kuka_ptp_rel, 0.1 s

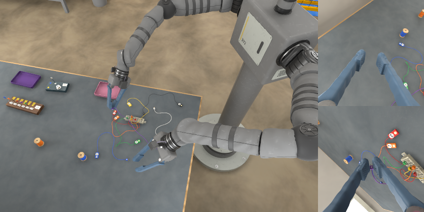R joints 86 19 -101 61 100 -44 -51, 782 -35 107, 50 39 -77, -78 -17 -60, 7. L joints 110 49 -126 97 -144 46 64, 732 319 186, 77 0 -64, 0 -100 0, 26. Camera 730 610 1016, -16 -52 -84, -95 31 -2

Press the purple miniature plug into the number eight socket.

R: PTP_REL {A1 -0.05, A2 -0.07, A3 0.54, A4 -0.98, A5 2.47, A6 -1.85, A7 2.06}
R: GRIP(7.5)
L: PTP_REL {A1 0.02, A2 0.00, A3 0.00, A4 0.04, A5 -0.03, A6 0.05, A7 0.02}
